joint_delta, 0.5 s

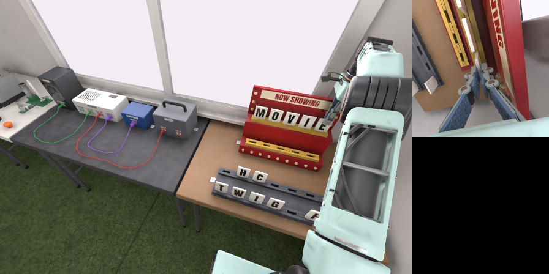R joints 6 59 -16 41 13 80 -106, 694 -132 242, 0 0 -100, 100 0 0, 5. Torso joints 356. Base. Camera -5 161 751, 64 22 -74, 32 -95 0

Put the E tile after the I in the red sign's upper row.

R500501500499500499501515 B500500500
